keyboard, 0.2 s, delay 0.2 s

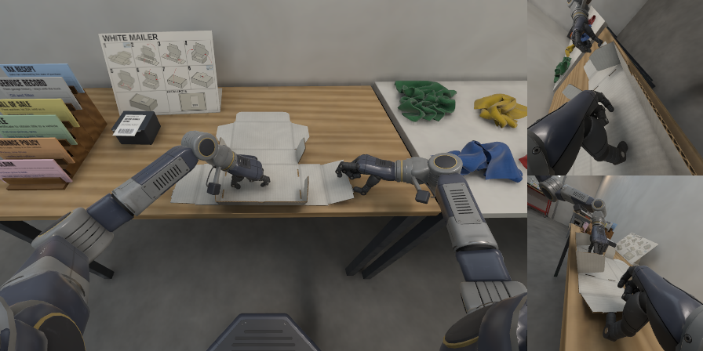R 246 553 407, -50 86 7, -76 -48 44, 33, tips 15 13 108, 16 79 109, 6 44 74, -10 41 66, -22 39 59. L -41 586 421, -1 99 15, -100 1 -10, 42, tips 14 -7 118, 15 -85 119, 6 -43 74, -10 -40 66, -21 -39 60. Base. Head 0 52. Camera 1377, 0 78 62, 100 0 0

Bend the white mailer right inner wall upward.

R> a19 r5 w3 j2 x3 L> thumb 2 0 1 index 1 -1 0
